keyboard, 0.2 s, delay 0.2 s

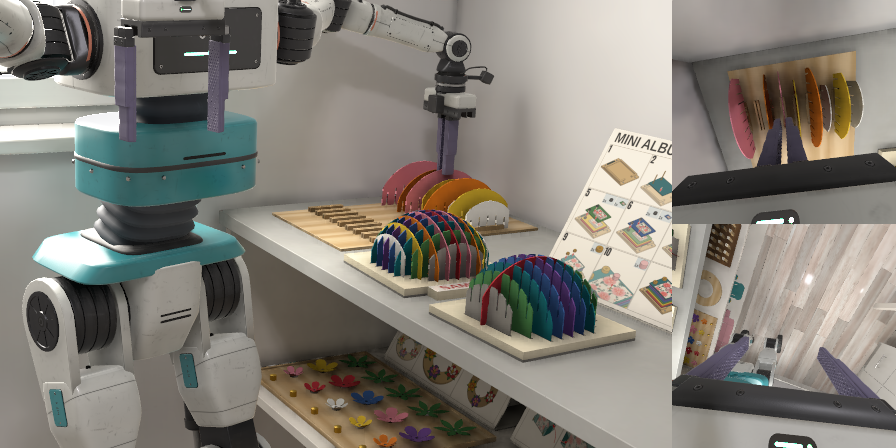R -200 247 1435, 0 100 0, -72 0 -69, 128. L 255 469 2357, 0 100 0, 48 0 -88, 9. Base. Camera 573, 1 25 97, 100 -4 0

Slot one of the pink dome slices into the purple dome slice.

L> r15 x9
